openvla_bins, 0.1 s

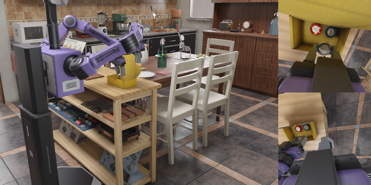R -6 -210 1770, 6 89 45, 68 29 -67, 0. L -129 -135 1908, 14 89 43, 68 23 -70, 48. Base. Camera 571, -1 -95 -32

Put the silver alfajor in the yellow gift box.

128 128 128 128 128 128 1 128 139 132 128 128 128 121 128 128 128
